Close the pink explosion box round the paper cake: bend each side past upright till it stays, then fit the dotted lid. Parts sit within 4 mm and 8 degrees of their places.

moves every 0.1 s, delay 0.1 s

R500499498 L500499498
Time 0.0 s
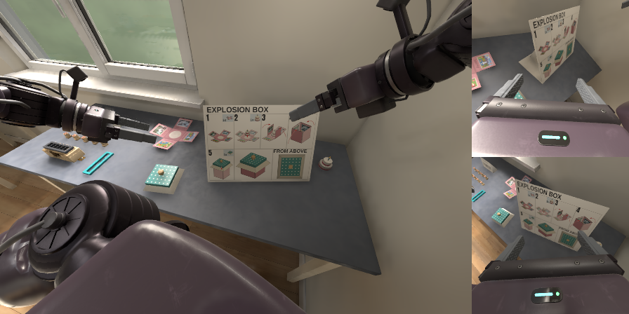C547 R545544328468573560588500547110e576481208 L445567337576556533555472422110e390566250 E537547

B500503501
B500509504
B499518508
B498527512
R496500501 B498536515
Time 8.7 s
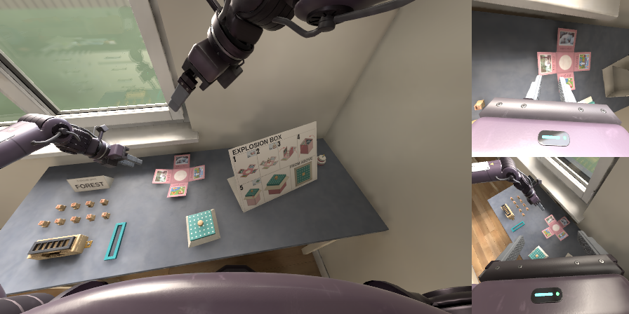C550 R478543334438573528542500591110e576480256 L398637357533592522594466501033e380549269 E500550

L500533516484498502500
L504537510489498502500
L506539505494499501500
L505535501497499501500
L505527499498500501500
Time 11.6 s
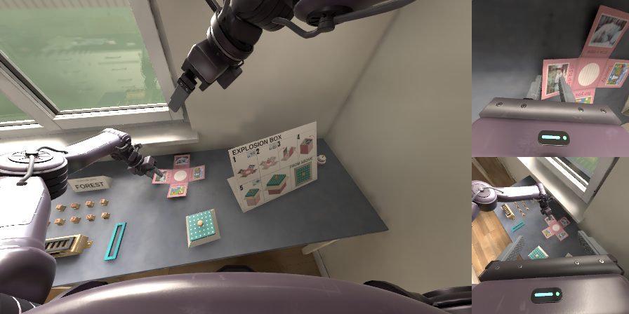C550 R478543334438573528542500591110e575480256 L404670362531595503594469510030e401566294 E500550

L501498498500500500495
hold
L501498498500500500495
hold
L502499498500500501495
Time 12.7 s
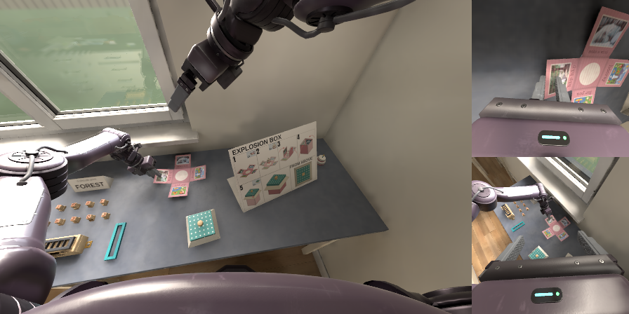C550 R478543334438573528542500591110e575480256 L404670362532595503594468510019e401565294 E500550

hold
hold
hold
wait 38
L501498498500500503500
L501495498500500504500
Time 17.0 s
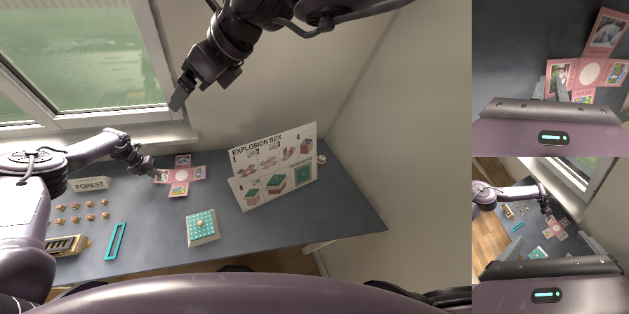C550 R478543334438573528542500591110e575480256 L404669362531595504595469510018e401565294 E500550

L501493498499500505500
L501492498499499506504
L503490498499499506500
L504489498499500507504
L506487499499500507500
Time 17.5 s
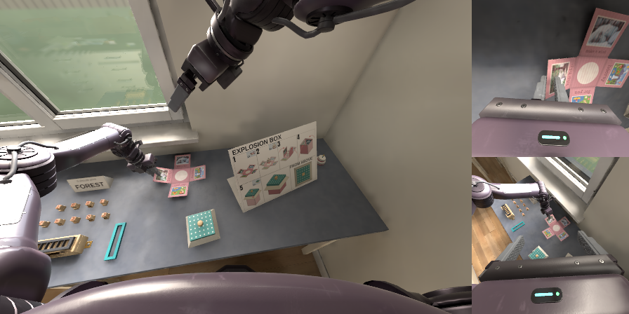C550 R478543334438573528542500591110e575480256 L404665362521598502597479511014e399560293 E500550

L508486499499500508504
L512485500499500508504
L514485500499500508504
L516487500499500508504
L518489501499500508504
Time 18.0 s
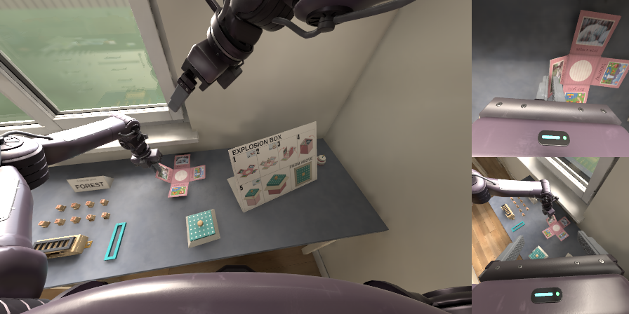C550 R478543334438573528542500591110e575480256 L410657362507600501599493512007e400555294 E500550

L521491501499500509504
L523494501499500509504
L523497501499501509504
L522500501499501509504
L523503501499500507504
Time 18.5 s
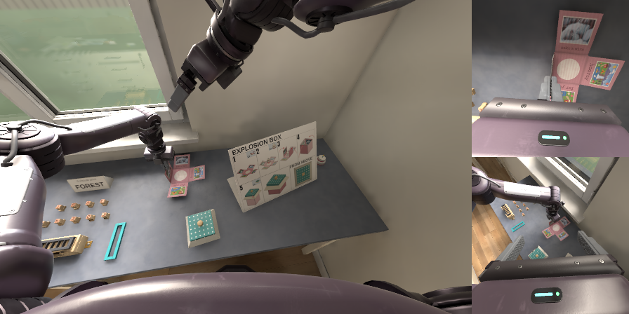C550 R478543334438573528542500591110e575480256 L421654364490599499599510511001e408553300 E500550

L525505501499500504490
L525509501500500503500
L526514499500500502504
L530517491499500501504
L534518482499500500504
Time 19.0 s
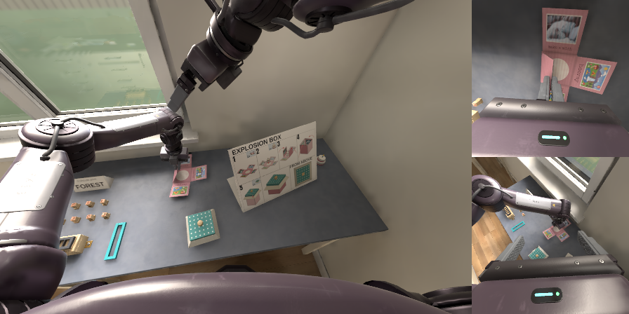C550 R478543334438573528542500591110e575480256 L434658364482598499598518511005e418556306 E500550

L533515477499500499504
L530511476500500498504e505506503
L527507476500501498504e502503501
L523503477500502498504e501500501
L515501483500504499500
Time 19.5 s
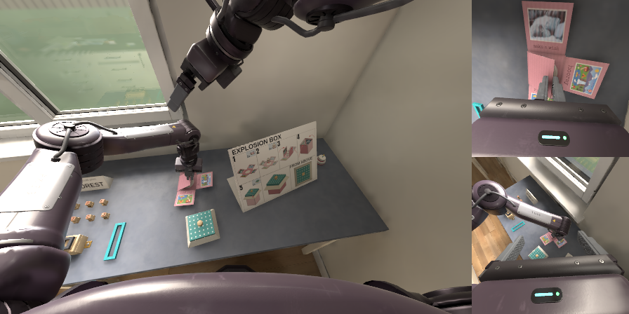C550 R478542334438573528542500591110e575480256 L450663352482598499598518509008e420557306 E500550

L508501490499506499500
L504501495499507499500
L502500497500508499500
L501500497500507499500
L500500497500507499500
